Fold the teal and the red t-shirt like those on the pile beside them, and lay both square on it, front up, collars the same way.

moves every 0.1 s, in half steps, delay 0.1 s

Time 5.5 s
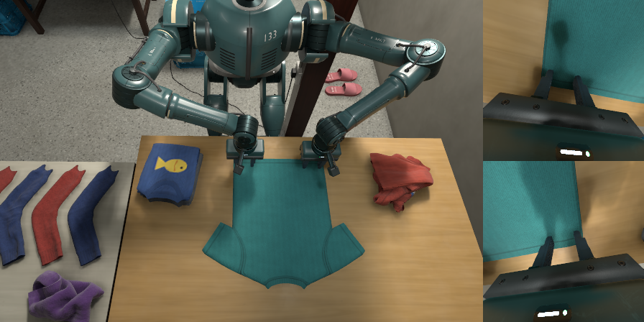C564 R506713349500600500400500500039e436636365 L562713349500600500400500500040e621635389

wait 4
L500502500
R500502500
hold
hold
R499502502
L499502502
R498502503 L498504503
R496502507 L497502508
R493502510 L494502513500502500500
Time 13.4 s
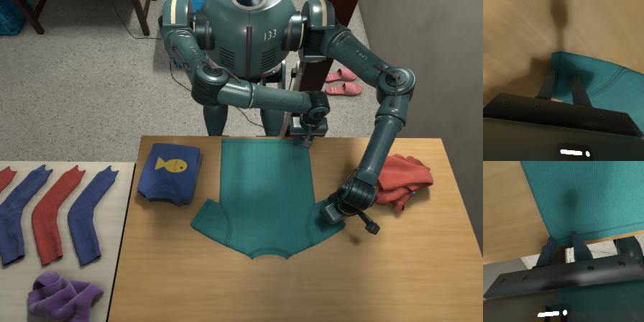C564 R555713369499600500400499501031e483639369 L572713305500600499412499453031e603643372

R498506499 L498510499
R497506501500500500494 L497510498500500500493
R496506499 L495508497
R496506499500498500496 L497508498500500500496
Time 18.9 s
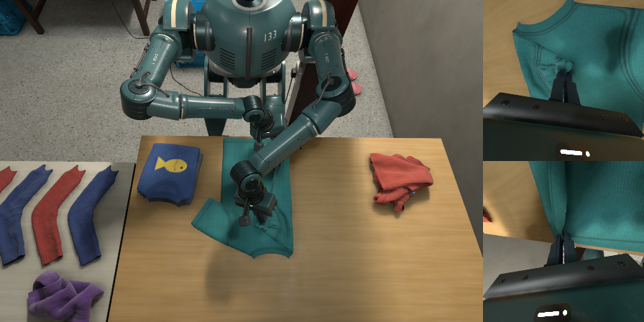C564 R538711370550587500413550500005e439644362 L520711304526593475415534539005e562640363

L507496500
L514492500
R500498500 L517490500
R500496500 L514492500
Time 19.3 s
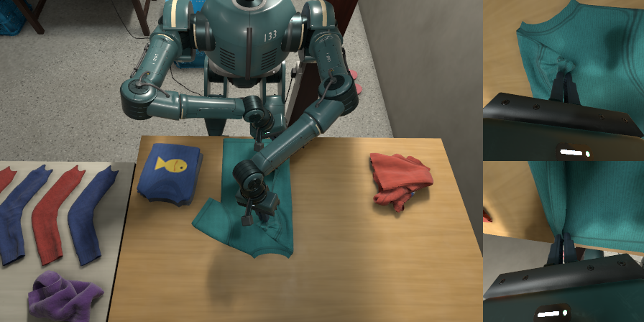C564 R538710369550587501413550500005e439644362 L522710304526593475415534539004e564639363

L510494500
R500498500500500500504 L506496499500500500505
hold
R497498501500500500509e499492502 L497498501500500500508
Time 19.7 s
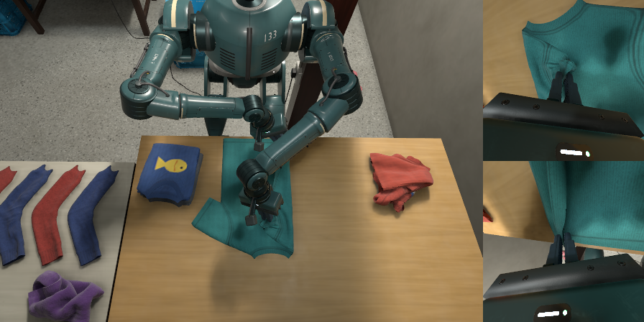C564 R538710370550587501413550500008e438644362 L524709303526593475415534539009e565638364

R494498498 L493500503
R491498499500500500508 L492500504500500500508
R490500500 L491500503
R490500500500500500509 L489500505500500500508
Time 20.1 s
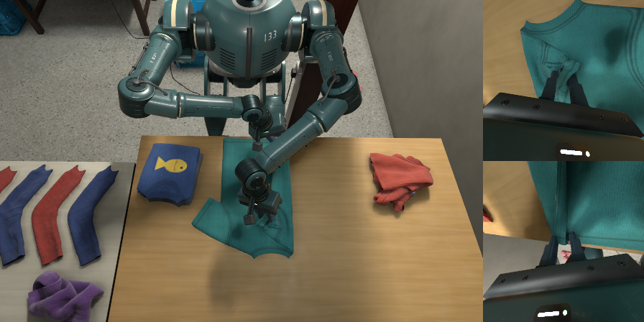C564 R537710369550587500413550500023e437643363 L523709304526593475415534539024e565638364

R490500500 L489500505
R493500500500500500508 L492500504500500500508
R494500501 L493500503
R494502501
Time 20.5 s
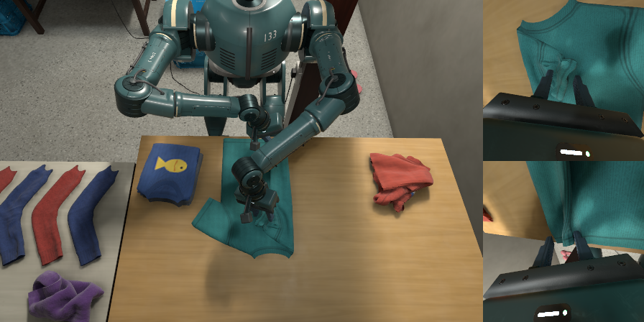C564 R535709369550587500413550500039e435643363 L521709305526593475415534539040e563638364

hold
R498502499 L500500500
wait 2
R500502500499500512500 L501500498504502508500
R501500498500500522500 L503498499508502517500
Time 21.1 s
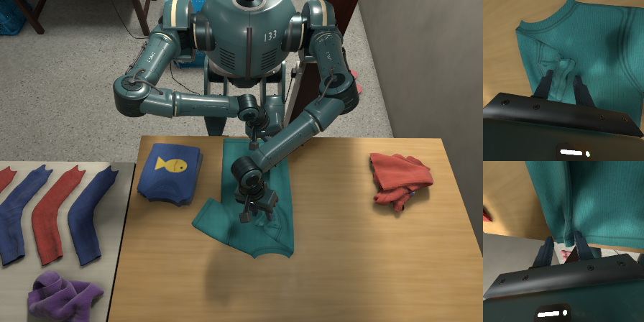C564 R534709370550587500413550500039e435643363 L520709305526593475415534539040e563638364

R503500499501500527500 L506498499509502523500
R503500499500500529500 L504500501509502523500
R500500500498500528500 L503500499507502522500
R500500500499500526500 L504500498508502520500
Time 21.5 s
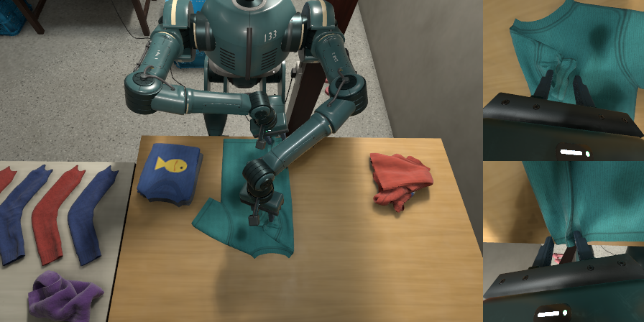C564 R534709369533594501406533500040e444638363 L521708305512597480411519542040e570639363

R498500499499500526500 L504500498508502520500
R498500499499500526500 L506502499509502518500
R498502499500500524500 L506504499507502514500
R497502501500500524500 L504504498505502513500
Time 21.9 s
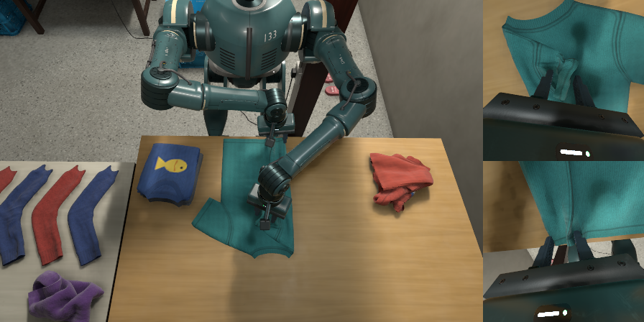C564 R534709369511599500401511500040e457634364 L522708305496599487410502544040e578643364

R497502501499500523500 L507506497505500513500
R497502501499500523500 L507506497507502514500
R496502499499500523500 L504506498507502512500
R496502499500500522500 L499504502505502511500
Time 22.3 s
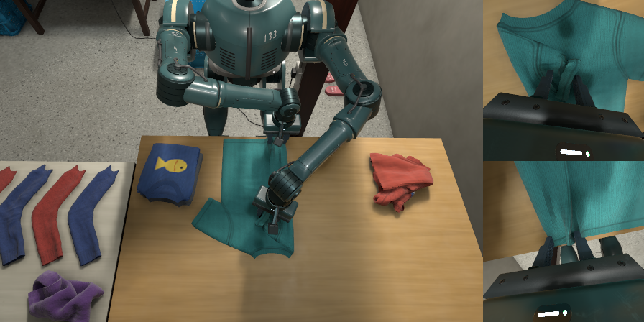C564 R533710369494600500400494501040e466633365 L523709304485599492411491545040e581646364

R494500498 L493504503503500507500
R491500499499500504500 L489502505
R486502500e490490500 L481502511
R483502500 L474500514
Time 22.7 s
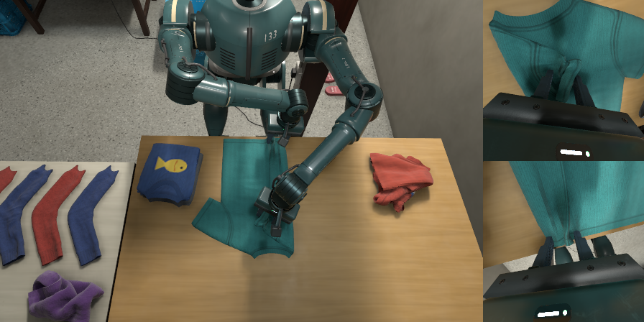C564 R532710369486599500401486501040e468632366 L521710305481598494412486545040e581647364

R478502500 L470500516
R474502499 L467500516
R471500500 L464500517
R471500500 L463500519e481488499
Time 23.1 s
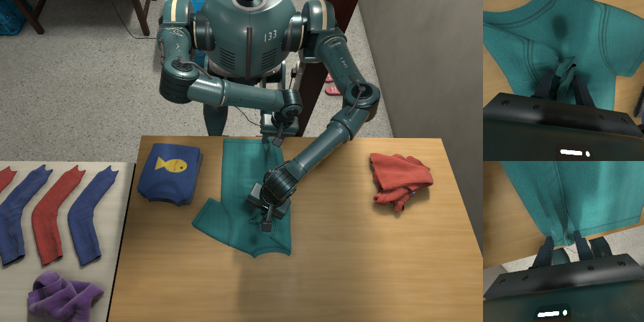C564 R528710369486599500401486501040e465632366 L516710308482598494412486545040e579646363

R471502500 L466500518e482492498
R471500500 L469500518e482494498
R473500501501500498500 L473500515500500500500
R476496500501500496500 L478496511499498497500
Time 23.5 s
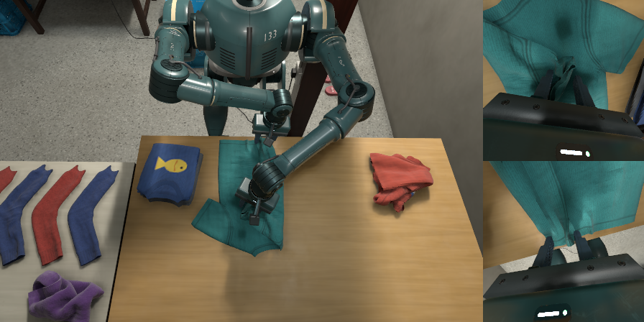C564 R521710369486599500401486501040e457630365 L508710312482598494412487545040e575644363

R478486497500500493500 L483486508497494493500
R478476497500500490500 L486474507497490491500
R478466497500500490500 L486460507495490489500
R477458494500500490500 L488452507495490489500
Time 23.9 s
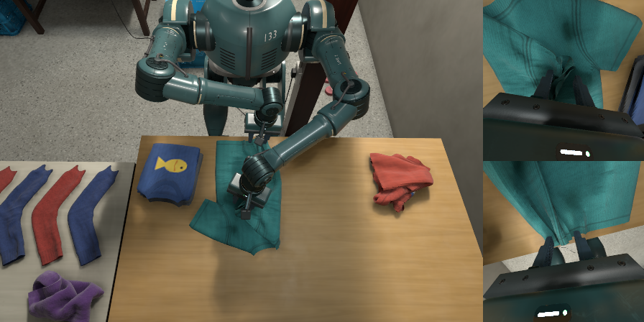C564 R516707369491600500400491501040e450629365 L504707314486599491410491542040e571641363

R477452494502500489500 L489446505497490491500
R477452494502500489500 L492446504497492491500
R486470495e471484511 L495466504
R496490499e494488506 L499488502498498499500
